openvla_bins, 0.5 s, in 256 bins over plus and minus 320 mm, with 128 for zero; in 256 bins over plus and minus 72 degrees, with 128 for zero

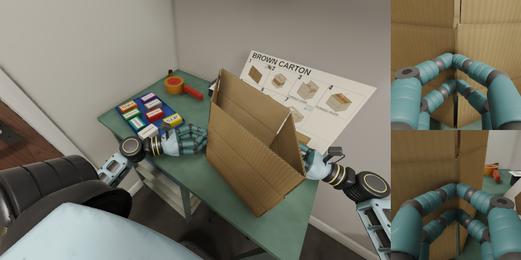R 250 59 492, -84 -41 36, 55 -63 55, 0, tips 19 -4 130, 19 6 131, -19 4 131, -19 -6 131. L 26 23 524, 97 -17 15, 23 73 -64, 0, tips 18 1 130, 19 -9 131, -19 -5 131, -19 5 131. Base. Head 34 49. Camera 546, 0 -66 -75

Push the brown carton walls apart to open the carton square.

141 131 127 128 128 128 0 128 125 129 128 133 131 128 133 131 128 123 130 115 126 131 128 128 128 0 128 128 128 128 128 128 128 128 128 128 128 128 128 128 128 128 128
